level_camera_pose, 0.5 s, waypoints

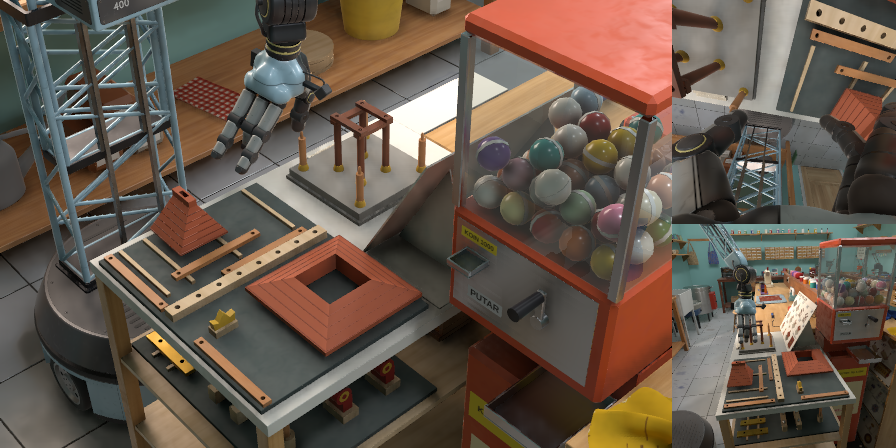R -134 1041 1595, -13 99 5, -62 -4 -79, 100, tips 0 -63 176, 30 124 158, 0 61 178, -30 119 162. Camera 2041, -1 62 79, 100 2 0
R467760649487599505438496421100t500500500i500500500m500500500r500500500

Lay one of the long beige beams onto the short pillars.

R457765632478596516433497426140t500480501m500521500r500505495
